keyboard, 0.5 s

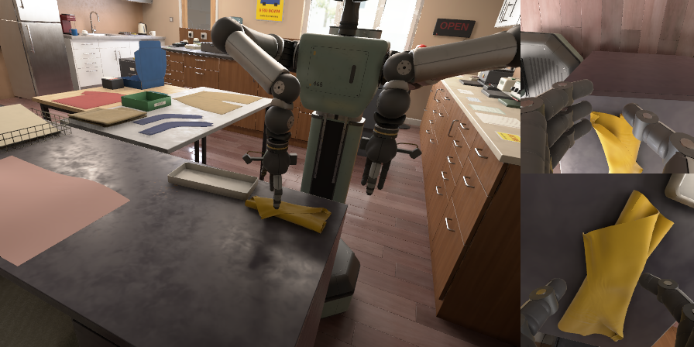R 78 450 786, 4 100 5, -10 -4 99, 73, tips 0 -51 145, 23 103 129, 0 40 146, -23 102 129. L 343 377 743, 2 100 1, -44 2 -90, 30, tips 0 25 145, 23 -23 147, 0 -23 146, -23 -23 147. Base. Camera 527, 3 44 90, 100 -8 0

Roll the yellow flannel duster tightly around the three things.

R> a8 f2 s5 i1 q17 l2 x22 thumb 0 12 1 middle 0 -2 0 L> x1
